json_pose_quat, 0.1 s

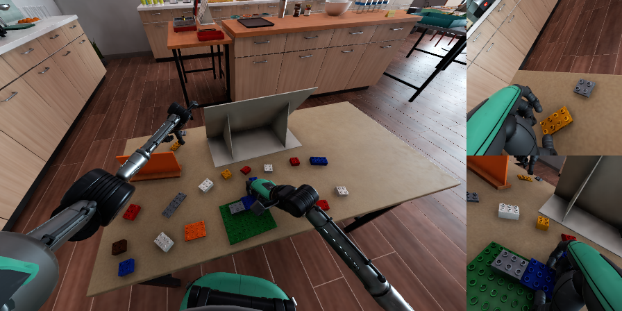R 404 -15 730, -9 23 -97, 89 45 3, 26, tips 17 19 107, 16 76 108, 6 44 63, -10 43 56, -22 42 51. L 646 350 754, 0 0 -100, -33 -94 0, 23, tips 16 -20 106, 17 -73 108, 6 -43 75, -10 -40 66, -21 -39 60. Base. Head 7 40. Camera 151 10 1264, 65 9 -75, 12 -99 -2
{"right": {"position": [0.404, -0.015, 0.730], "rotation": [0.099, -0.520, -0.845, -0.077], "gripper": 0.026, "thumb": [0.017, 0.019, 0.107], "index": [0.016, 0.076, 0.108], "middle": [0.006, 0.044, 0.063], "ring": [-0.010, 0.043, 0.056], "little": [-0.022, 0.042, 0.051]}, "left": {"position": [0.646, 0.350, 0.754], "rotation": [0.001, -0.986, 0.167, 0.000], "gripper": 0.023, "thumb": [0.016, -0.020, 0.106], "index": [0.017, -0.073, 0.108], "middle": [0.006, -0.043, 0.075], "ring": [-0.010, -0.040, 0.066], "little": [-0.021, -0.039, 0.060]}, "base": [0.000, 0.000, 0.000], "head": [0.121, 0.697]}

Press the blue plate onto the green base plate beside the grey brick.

{"right": {"gripper": 0.023, "thumb": [0.017, 0.020, 0.107], "index": [0.016, 0.075, 0.108], "middle": [0.006, 0.045, 0.063], "ring": [-0.011, 0.043, 0.056], "little": [-0.021, 0.041, 0.052]}, "left": {"index": [0.016, -0.074, 0.108]}}
